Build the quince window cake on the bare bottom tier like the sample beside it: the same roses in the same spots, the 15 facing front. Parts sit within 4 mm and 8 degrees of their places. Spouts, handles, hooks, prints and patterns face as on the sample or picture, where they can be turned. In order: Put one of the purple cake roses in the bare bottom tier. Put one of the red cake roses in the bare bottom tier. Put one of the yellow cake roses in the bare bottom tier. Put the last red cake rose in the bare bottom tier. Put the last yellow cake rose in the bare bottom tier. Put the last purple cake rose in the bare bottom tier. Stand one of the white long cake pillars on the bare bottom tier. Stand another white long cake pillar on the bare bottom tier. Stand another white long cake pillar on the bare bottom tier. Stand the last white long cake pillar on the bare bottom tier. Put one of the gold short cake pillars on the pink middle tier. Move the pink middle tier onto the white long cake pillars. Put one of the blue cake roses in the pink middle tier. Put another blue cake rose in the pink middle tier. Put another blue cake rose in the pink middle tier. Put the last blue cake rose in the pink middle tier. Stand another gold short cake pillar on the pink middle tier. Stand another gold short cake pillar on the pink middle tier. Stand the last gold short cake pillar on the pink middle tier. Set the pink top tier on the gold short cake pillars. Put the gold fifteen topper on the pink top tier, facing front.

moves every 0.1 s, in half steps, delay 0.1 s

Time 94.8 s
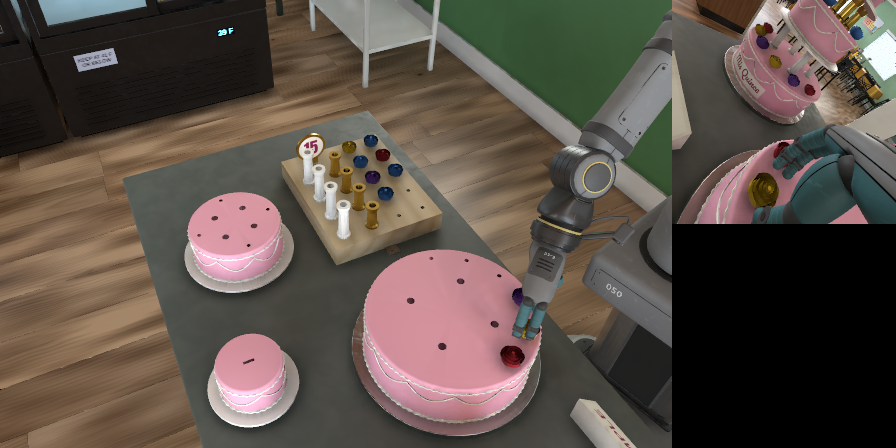C545 R561665372500600500444500417038t512513605i521564605m506565606e628574431

R464488591500524500500
R458498610500532500500
R455504620500536500500
R455506622500540500500
R455508622501540498500
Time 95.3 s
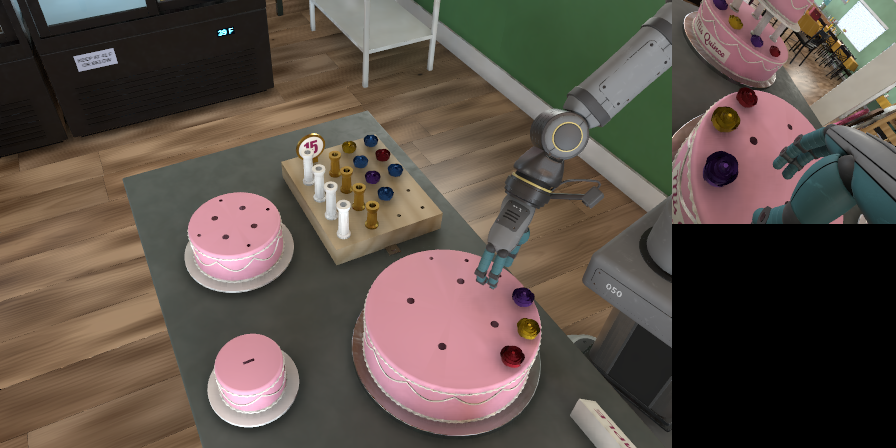C545 R553664397500600499425499434038t512513605i521565605m506565606e634575435

R453510621503542499500
R453510621503544499500
R454510619502546501500
R454512618502546501500
R455512616502546501500
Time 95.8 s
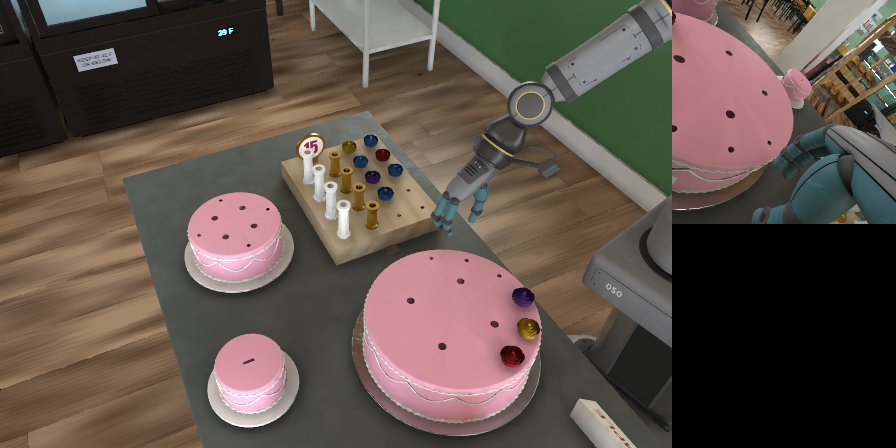C545 R543666425500600499407500463039t512513605i521565605m506565606e631576436

R455514616502544501500
R455514616502544501500
R453514617502544501500
R453514617502544501500
R452516619502544501500
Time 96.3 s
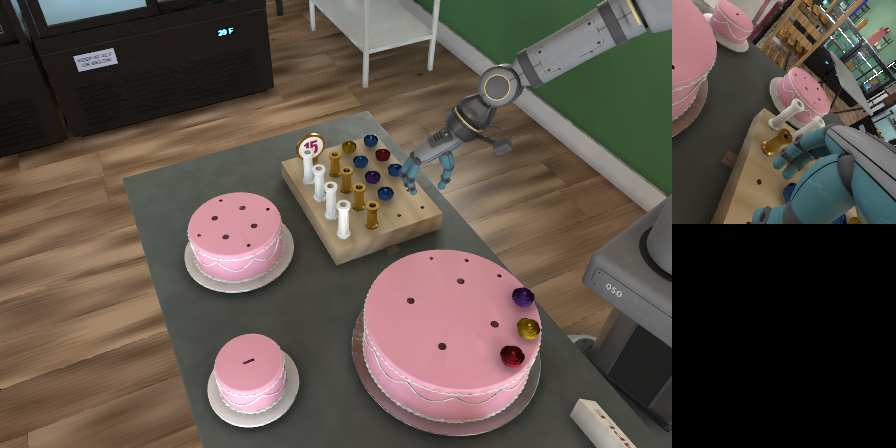C545 R533670452500600499400500497039t512513605i521565605m506565606e622579439

R454518619502544501500e449532521
R454518619502542501500e451542531
R454520619502538501500e454550539
R453522615502534501500e455560541
R460526600502528501500e460560537
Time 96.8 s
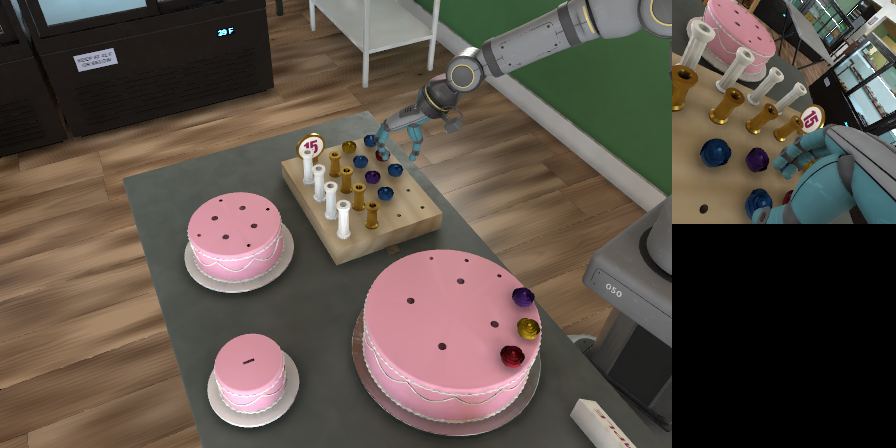C545 R523674480500600499404500528039t512513605i521565605m506565606e611589447

R468528578502522501500e467554531
R479522548502514501500e478538521
R488512521500508500500
hold
hold
